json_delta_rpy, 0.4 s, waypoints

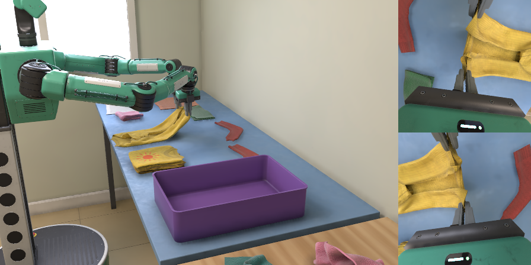R 741 -7 125, 4 15 -99, 100 6 5, 4. L 730 126 126, 6 -14 -99, -100 -8 -5, 6. Base. Camera 166 -1900 740, 30 89 -34, 95 -32 -2

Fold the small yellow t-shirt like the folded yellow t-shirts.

{"right": {"position": {"x": -4.5, "y": -0.4, "z": 36.6}, "rotation": {"roll": -0.4, "pitch": -0.7, "yaw": -0.5}, "grip": 0.06}, "left": {"position": {"x": -3.3, "y": -1.1, "z": 38.0}, "rotation": {"roll": 0.5, "pitch": -0.6, "yaw": -0.6}, "grip": 0.06}, "base": {"forward": 0.1, "left": 0.0, "turn_left": 0.0}}
